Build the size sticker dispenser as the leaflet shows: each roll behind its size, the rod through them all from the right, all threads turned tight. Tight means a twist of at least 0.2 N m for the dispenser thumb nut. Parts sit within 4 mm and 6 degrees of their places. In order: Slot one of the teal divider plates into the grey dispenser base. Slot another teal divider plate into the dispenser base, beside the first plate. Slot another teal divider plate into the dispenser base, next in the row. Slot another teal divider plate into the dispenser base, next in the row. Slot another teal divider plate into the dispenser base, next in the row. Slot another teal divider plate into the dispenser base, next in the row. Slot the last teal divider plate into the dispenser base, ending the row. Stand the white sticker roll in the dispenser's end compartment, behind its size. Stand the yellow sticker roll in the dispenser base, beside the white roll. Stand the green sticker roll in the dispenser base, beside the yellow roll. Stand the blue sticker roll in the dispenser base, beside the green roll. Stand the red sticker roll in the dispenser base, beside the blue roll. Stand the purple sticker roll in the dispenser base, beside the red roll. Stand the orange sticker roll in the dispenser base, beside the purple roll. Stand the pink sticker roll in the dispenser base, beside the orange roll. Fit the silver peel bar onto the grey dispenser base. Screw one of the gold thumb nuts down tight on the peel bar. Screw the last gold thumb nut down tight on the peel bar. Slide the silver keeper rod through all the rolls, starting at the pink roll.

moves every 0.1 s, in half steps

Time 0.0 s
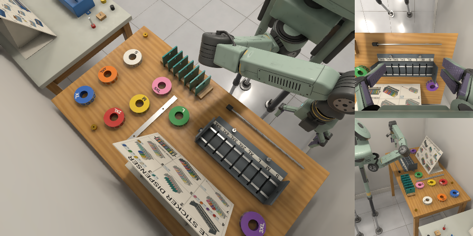C571 R588666298500600500572500431120e525640353

R500500500500500500460
R492502504500500500460
R482506509500500500460
R462512518500500500460
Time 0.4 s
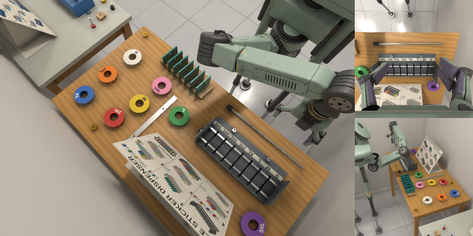C571 R585667299500600500572500431106e524641354

R441518529500502500460
R424522538500502500460e463520578
R414526543500502500460e467514595
R413526544500502500460e476510603
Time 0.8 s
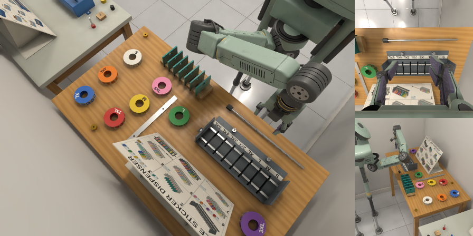C571 R570672306500600499571499430074e516646370

R415526546502500501460e485504608
R418526551502502501460e495500608
R421526557500502500464e498510605
R424526562e506510607
